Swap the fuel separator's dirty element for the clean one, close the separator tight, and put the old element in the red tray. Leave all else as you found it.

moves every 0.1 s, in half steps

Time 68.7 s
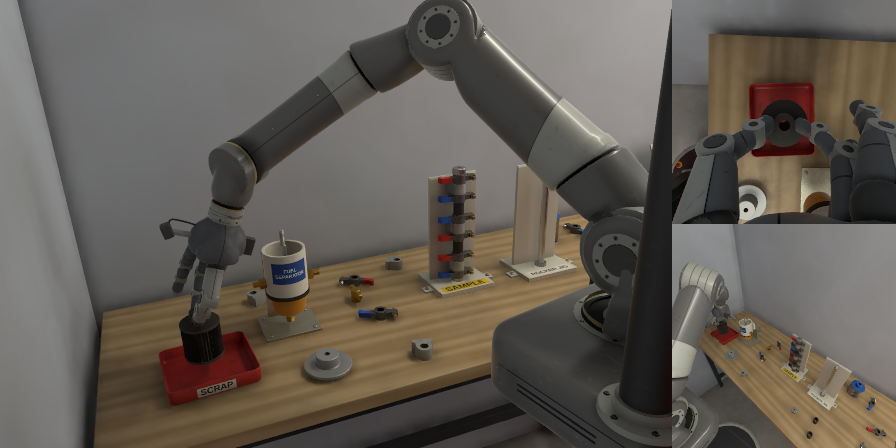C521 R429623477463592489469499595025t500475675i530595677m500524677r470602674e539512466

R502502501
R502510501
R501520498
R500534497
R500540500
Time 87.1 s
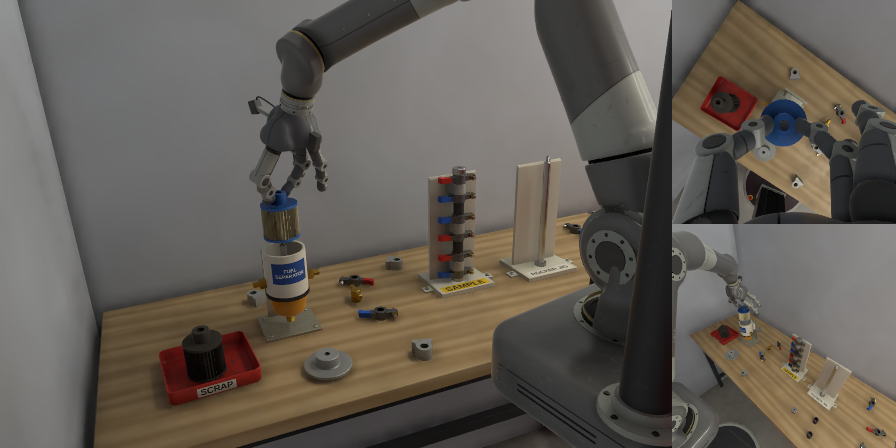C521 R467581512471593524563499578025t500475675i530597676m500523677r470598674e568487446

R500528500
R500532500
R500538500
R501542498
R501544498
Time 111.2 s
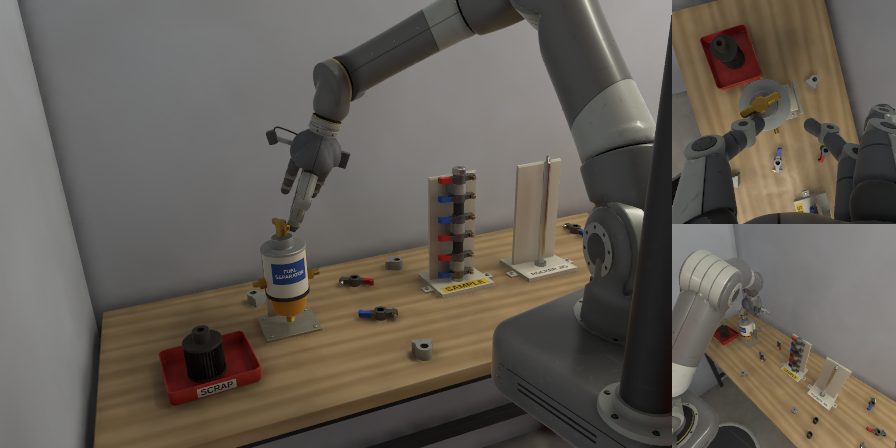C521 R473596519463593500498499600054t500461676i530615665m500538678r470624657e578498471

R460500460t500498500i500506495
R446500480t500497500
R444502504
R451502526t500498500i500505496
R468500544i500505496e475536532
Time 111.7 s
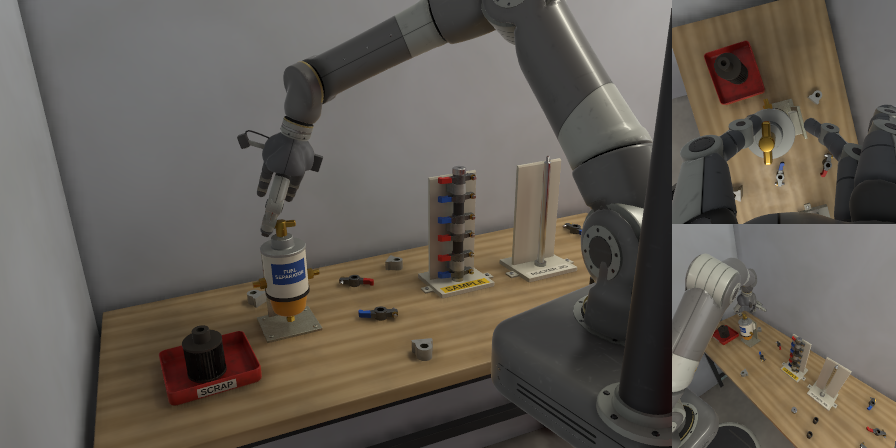C521 R459596519463593500497499600058t500457676i530619662m500538678r470624657e569502473

R487500555i500505496
R510500556i500504496
R531500547t500502500i500503497
R549498532t500503500
R559500511
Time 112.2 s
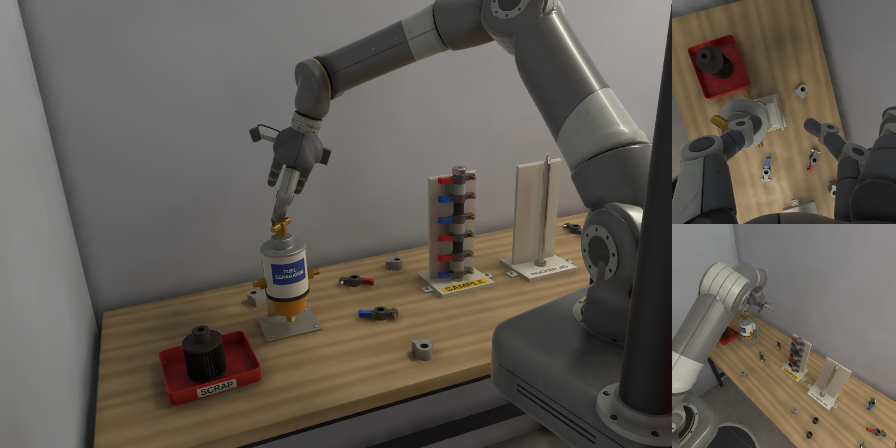C521 R466596530463593500498499600057t500458676i530624657m500538678r470624657e570506478

R554500486t500503500
R543500463t500502500
R526502448
R504502443
R479500448t500498500
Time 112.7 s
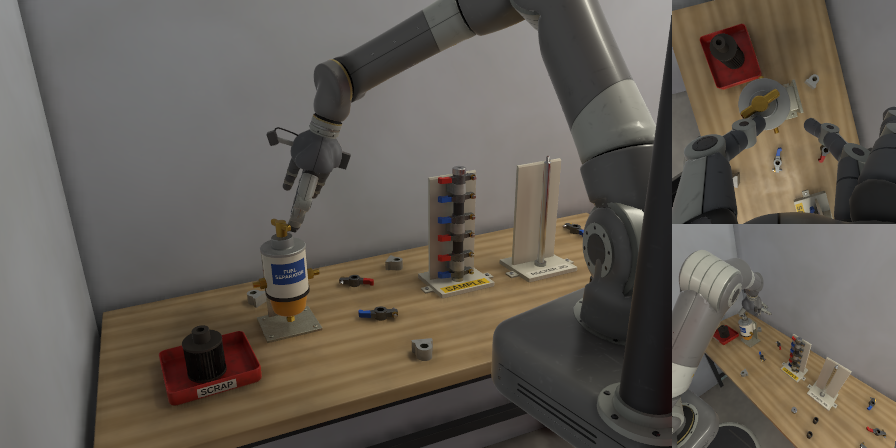C521 R473596519463593500498499600053t500463676i530624657m500538678r470624657e578498471

R457500458
R447500478t500496500
R443500501e463524521
R451500526t500497500
R465502547
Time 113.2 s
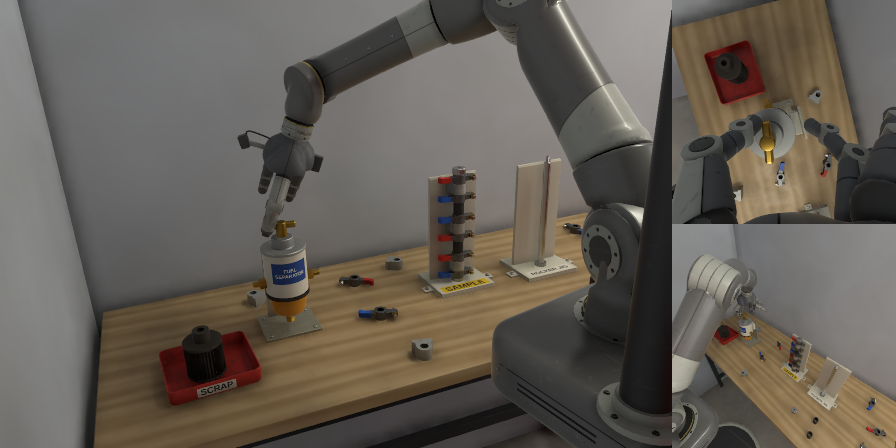C521 R460596517463593500497499600057t500458676i530625657m500538678r470624657e569502473

R486500554
R508500555t500501500
R531500547t500502500
R549500535t500503500
R557500510t500504500
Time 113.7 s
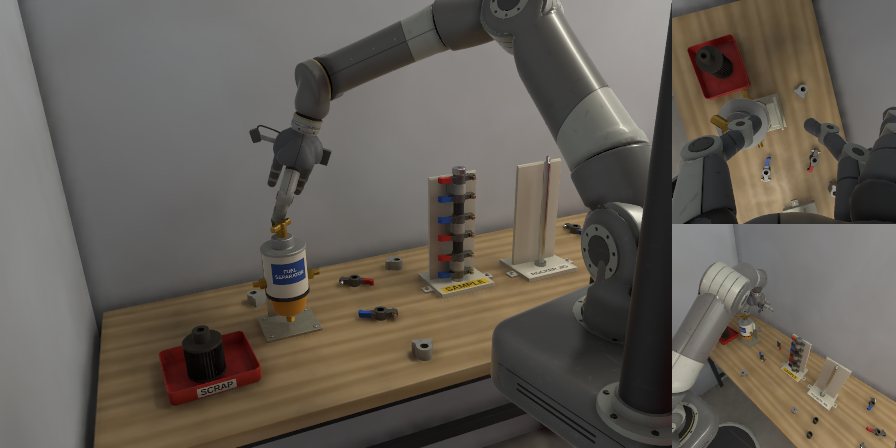C521 R466596530463593500498499600057t500458676i530625657m500538678r470624657e570506478

R556500487
R543500466t500502500
R526500448
R504500443e514478475
R480500446
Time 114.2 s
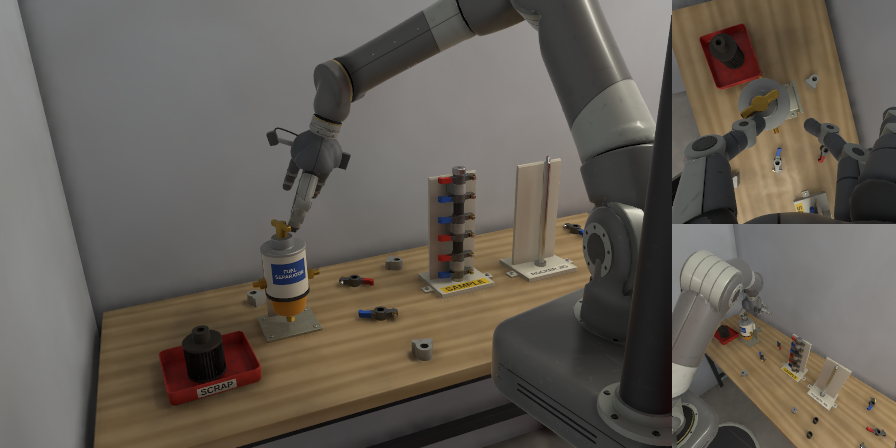C521 R473596519462593500498499600053t500462675i530625657m500538678r470624657e578498471

R460502460t500497501
R446500477
R454500492500500497500t500496501
R479500497501498490500
R497498497502496483500t500501500m500492500
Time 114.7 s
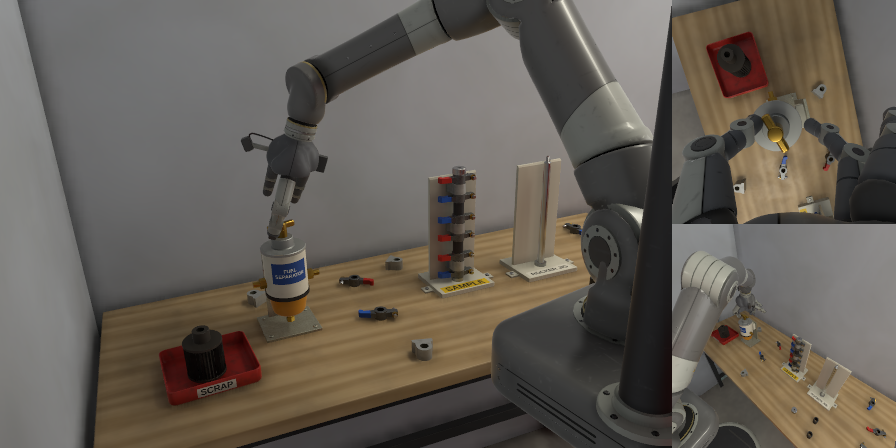C521 R464596515468595500496499600056t500459676i530625657m500538678r470624657e570500471

R505498494502494473500t500504499m500496499
R505500491502494467500t500513497i500495504m500484496r500496504
R503500490503492466500t500504500i500501500m500497500r500500499
R505500491503494469500t500504500i500501499m500497501r500501499
R502500494502496476500t500503501m500500502
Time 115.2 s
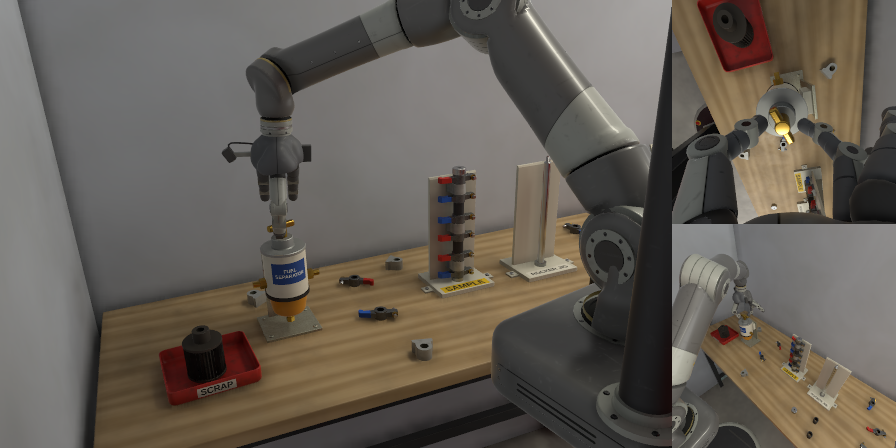C521 R466596512495600500490499600040t500466676i530624657m500529678r470624657e556504469

R501500496500496484500m500498501
Rt500504500
Rt500507498i500499501m500489497r500498502
Rt500516495i500494505m500476491r500493506
Rt500503500i500500501m500495499r500499501
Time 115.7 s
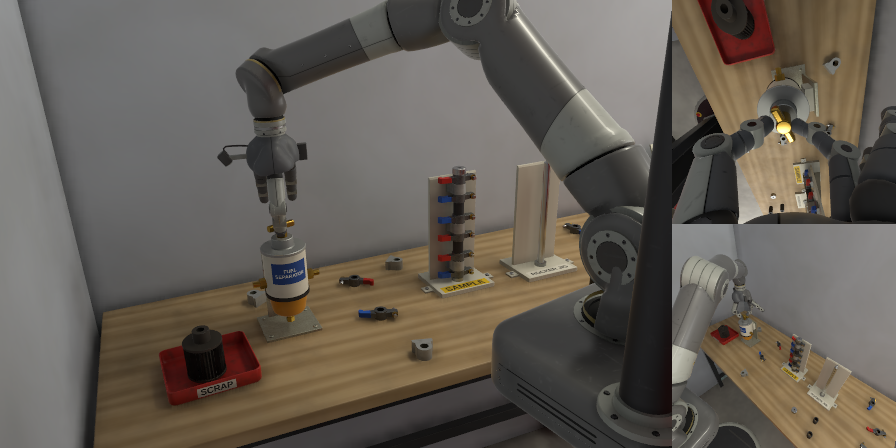C521 R466596512500600500489500599022t500474674i530623658m500519676r470623658e552506469

Rt500504501i500502499m500505502r500502498
R503500497t500499501i500503498m500499501r500503498
Rt500510497i500495504m500482494r500496503
R502500501t500520492i500493506m500466484r500493506
Rt500522491i500492506m500464482r500490508
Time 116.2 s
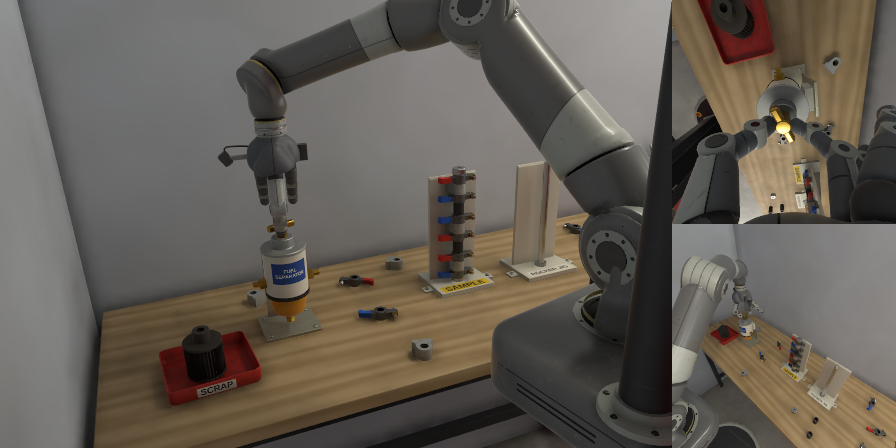C521 R466596512500600500489500599015t500479674i530619662m500517676r470616664e552506469

Rt500522491i500492506m500465482r500494505
R501498498500520500500i500492506r500495503
R501498498500554500500t500522490i500492505r500497502
R501498498500576500500i500492505e497496492
R501498498500584500500i500492505m500464481r500495503
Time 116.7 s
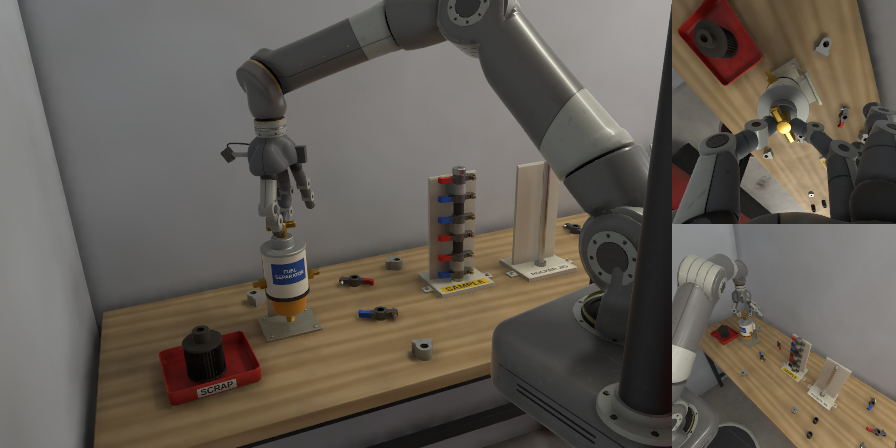C521 R466596512500600500531500595015t500479674i530607670m500517676r470609669e551505467

R501498498500586500500i500492505r500496502
R501498498500584500500i500492505r500497502
R500498497500584500500i500494503r500496502
R501498498500586500500
R500498497502584501500e495494488
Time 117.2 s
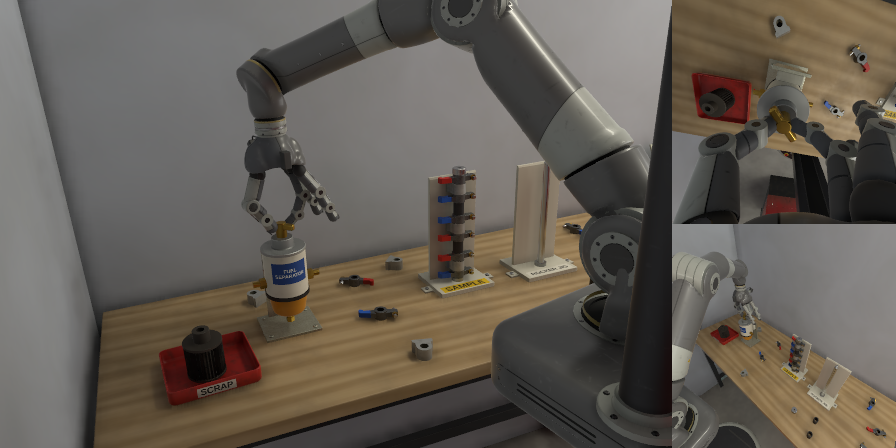C521 R466596512500600500591500542015t500479674i530598675m500517676r470602673e549504463

R498498499502584501500i500498501r500497501
R500498500499584502500i500498501r500497501
R500498500500584500500r500496502
R500498500500586500500r500496502
R500498500500586500500
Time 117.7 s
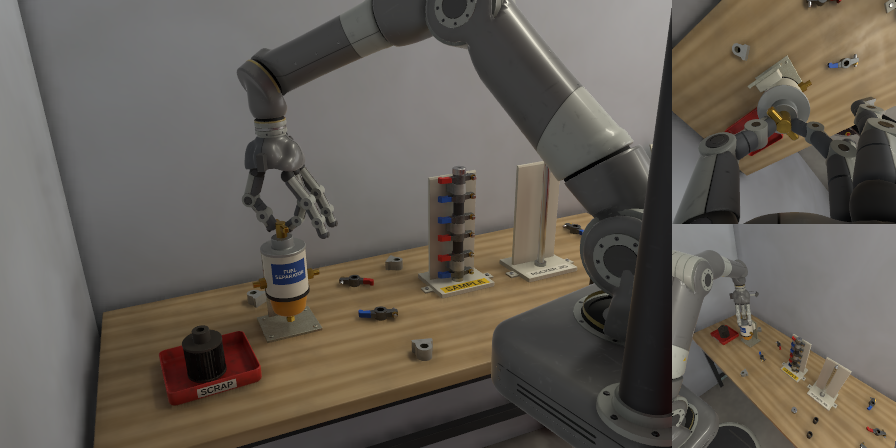C521 R466596512500600500594500465015t500479674i530596676m500517676r470597676e546502459

R500498500500568500500
R500498500500534500500
hold
hold
hold
hold
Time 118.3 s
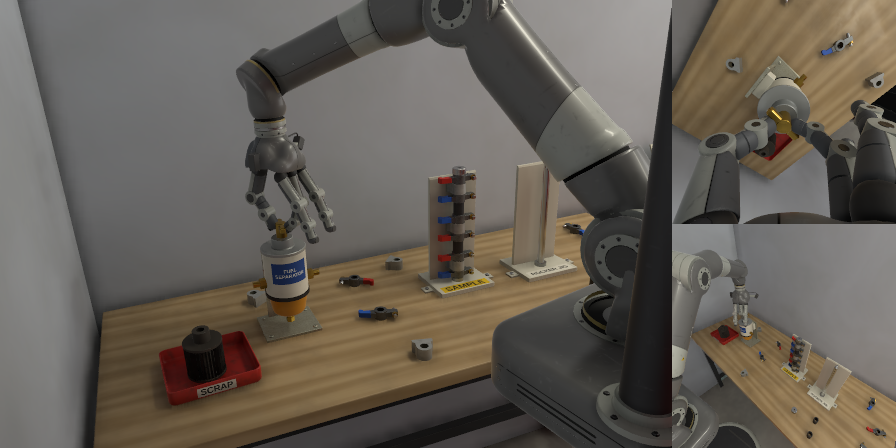C521 R466596512501600500585500448015t500479674i530596676m500518677r470596676e545502458

hold
R500496500
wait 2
Rt500511496m500481492
Rt500499500m500499500
Rt500498500m500501500
Rt500498500m500502500
Rt500498499m500503499
Rt500495500i500508496m500506500r500508496
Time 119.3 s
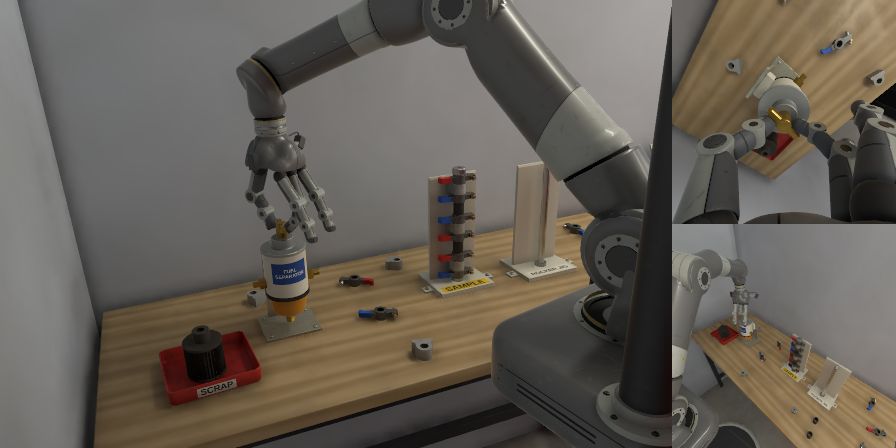C521 R466596512500600500584500446023t500475675i530596676m500522677r470596676e545502458

Rt500493500i500517490m500507500r500517490
R502500501t500492501i500517490m500507501r500520487
Rt500496501i500516489m500503501r500516489
Rt500499501i500514490r500513490
R500494500t500497500i500510492m500504500
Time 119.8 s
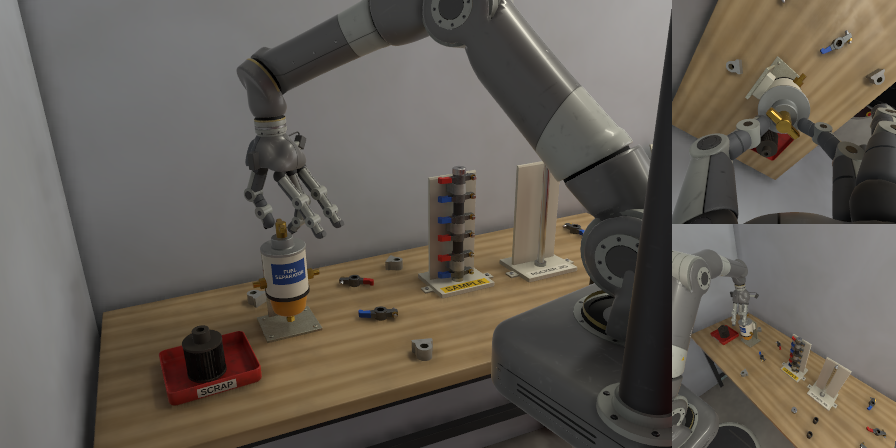C521 R466596512500600500583500445038t500468676i530618663m500529678r470618662e545502458

R500484500t500497500i500507494r500506495e507496504
R501466498m500503500e511492499
R504444498
R509424492t500492500m500508500
R517416486t500487500m500513500r500501499
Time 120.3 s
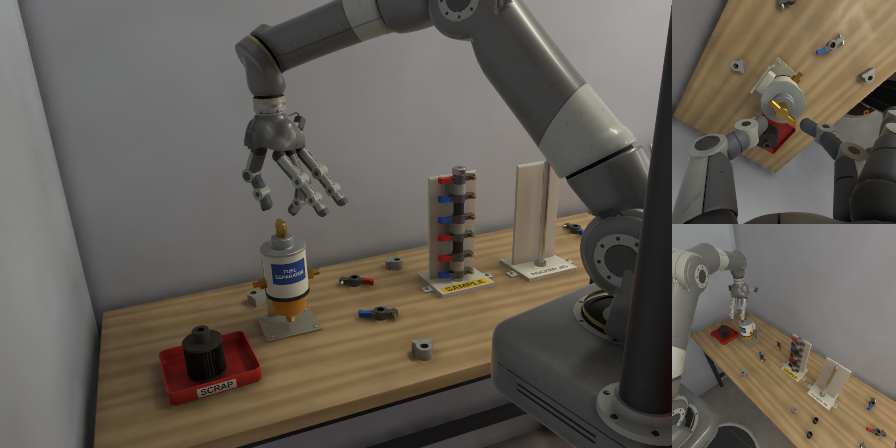C521 R467584511500600500583500445046t500464676i530624657m500533678r470624657e548499456

R522416484t500488500m500512500
R522424484
R516442487
R511462491
R505480497
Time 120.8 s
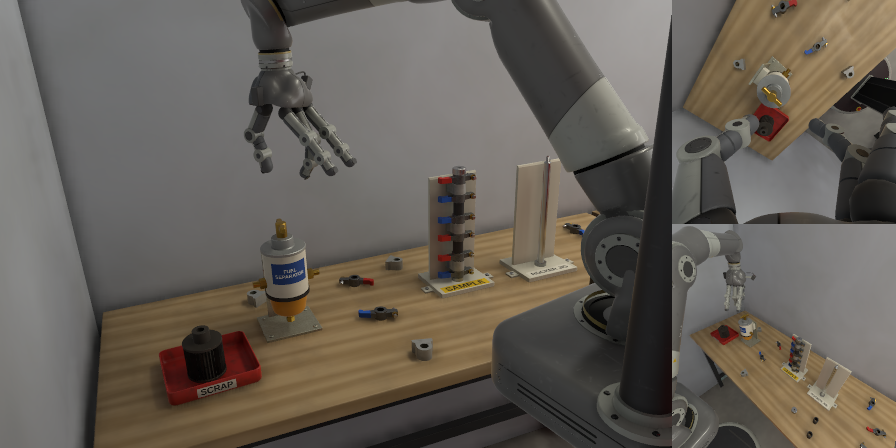C521 R472566507500600500583500445069t500453676i530625657m500545678r470625657e553494450

R501492498
hold
hold
hold
hold
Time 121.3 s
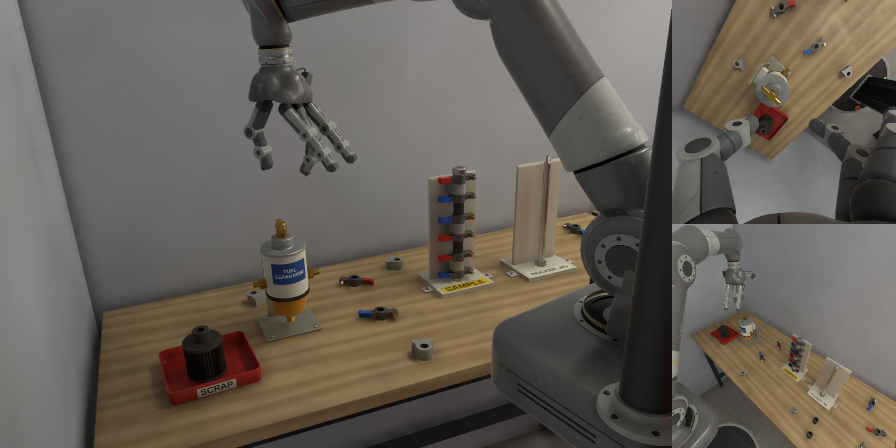C521 R472565507500600500583500445069t500453676i530625657m500545678r470625657e552494450

hold
hold
hold
hold
hold
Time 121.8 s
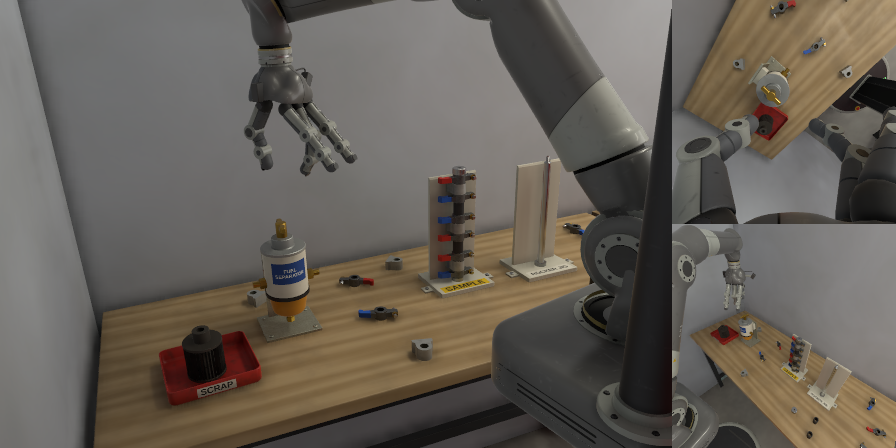C521 R472565507500600500583500445069t500453676i530625657m500545678r470625657e552494450

done
